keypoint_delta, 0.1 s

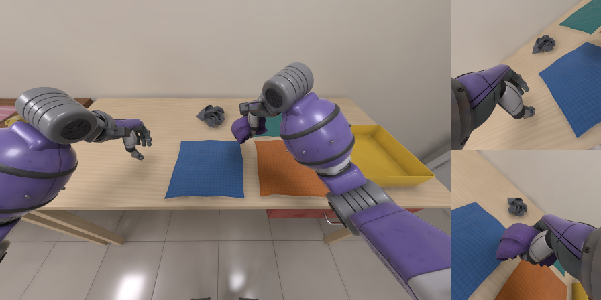R 80 329 378, 0 100 -1, -21 1 98, 15, tips 15 34 123, 21 64 125, 4 64 124, -12 61 122. L -249 337 308, 1 100 1, 0 1 -100, 40, tips 15 -19 124, 21 -74 126, 4 -74 126, -13 -75 122. Base. Head 0 48. Camera 1290, 0 74 67, 100 0 0

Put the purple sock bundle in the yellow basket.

R499500500497500514503500486t500506498i500495499m500500501r500500500 L499500500500501496500500505t500500500i500500500m500500500r500500500 B500486500
